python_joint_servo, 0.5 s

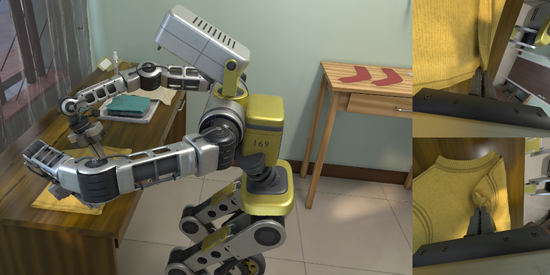R joints 95 -8 -114 41 -50 97 -46, 460 28 776, -44 -1 -90, -90 -2 44, 3. L joints 91 42 -104 78 118 -110 -51, 391 255 774, -65 -2 -76, -76 -3 65, 4. Torso joints 242. Base. Camera -15 984 1484, 10 -85 -51, -99 -15 5
right.servo_j([1.666, -0.144, -1.987, 0.723, -0.864, 1.690, -0.806])
right.gripper.move(0.003)
left.servo_j([1.587, 0.732, -1.809, 1.361, 2.059, -1.913, -0.887])
left.gripper.move(0.004)
torso.move(0.242)
base.move(0.000, 0.000, 0.000)

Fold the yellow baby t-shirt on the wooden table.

right.servo_j([1.679, -0.111, -1.984, 0.807, -0.863, 1.660, -0.768])
right.gripper.move(0.001)
left.servo_j([1.587, 0.732, -1.809, 1.360, 2.059, -1.914, -0.887])
left.gripper.move(0.003)
